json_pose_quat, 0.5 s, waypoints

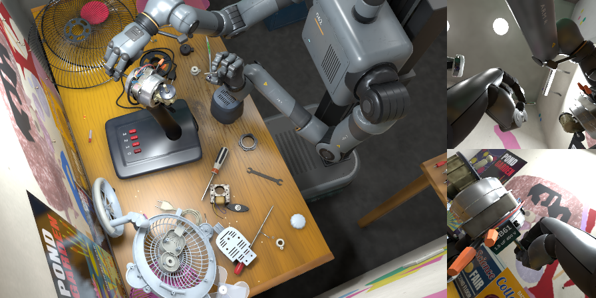R 704 -69 385, 61 24 -76, 60 49 64, 0, tips 16 43 121, 24 50 124, 6 49 121, -14 43 56. L 458 -3 375, 66 49 57, 40 41 -82, 0, tips 17 -38 107, 24 -51 109, 6 -45 65, -13 -42 58. Base. Camera 675 587 1384, -16 -35 -93, -94 33 4
{"right": {"position": [0.704, -0.069, 0.385], "rotation": [0.228, 0.432, 0.831, 0.265], "gripper": 0.000, "thumb": [0.016, 0.043, 0.121], "index": [0.024, 0.050, 0.124], "middle": [0.006, 0.049, 0.121], "ring": [-0.014, 0.043, 0.056]}, "left": {"position": [0.458, -0.003, 0.375], "rotation": [0.807, -0.407, 0.226, -0.362], "gripper": 0.000, "thumb": [0.017, -0.038, 0.107], "index": [0.024, -0.051, 0.109], "middle": [0.006, -0.045, 0.065], "ring": [-0.013, -0.042, 0.058]}, "base": [0.000, 0.000, 0.000]}

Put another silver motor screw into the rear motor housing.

{"right": {"position": [0.708, -0.064, 0.385], "rotation": [0.213, 0.396, 0.848, 0.280], "gripper": 0.001, "thumb": [0.021, 0.070, 0.107], "index": [0.023, 0.032, 0.115], "middle": [0.006, 0.041, 0.116], "ring": [-0.013, 0.043, 0.057]}, "left": {"position": [0.509, -0.010, 0.375], "thumb": [0.018, -0.040, 0.106], "index": [0.024, -0.049, 0.107], "ring": [-0.013, -0.041, 0.059]}}
